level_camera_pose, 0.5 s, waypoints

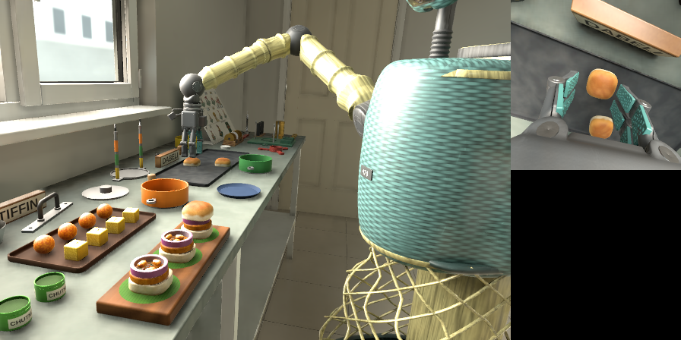R -216 274 1323, 1 100 -1, 16 0 99, 67. Camera 331, 1 24 97, 100 -5 0
R446568581501600499516500599067

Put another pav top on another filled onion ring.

R445569584500600500516500599067
